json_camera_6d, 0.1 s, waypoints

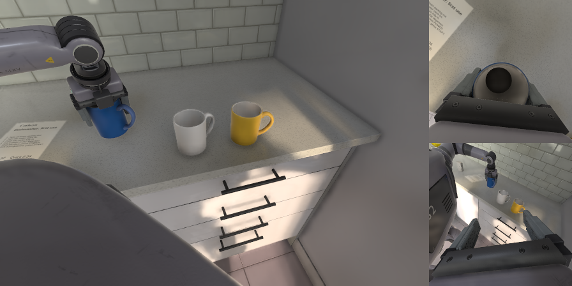R 233 22 119, -66 -17 74, 54 -79 30, 94. L -279 -77 527, -23 47 85, 81 -40 44, 83. Camera 378, 0 -74 -67
{"right": {"position": [0.233, 0.022, 0.119], "rotation": [-0.529, -0.595, -0.606, 0.539, -0.787, 0.302], "gripper": 0.094}, "left": {"position": [-0.279, -0.077, 0.527], "rotation": [-0.541, -0.790, 0.288, 0.808, -0.395, 0.436], "gripper": 0.083}}

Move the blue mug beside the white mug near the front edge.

{"right": {"position": [0.233, 0.022, 0.119], "rotation": [-0.529, -0.594, -0.606, 0.539, -0.787, 0.301], "gripper": 0.094}, "left": {"position": [-0.223, -0.038, 0.493], "rotation": [-0.386, -0.850, 0.359, 0.909, -0.283, 0.307], "gripper": 0.073}}
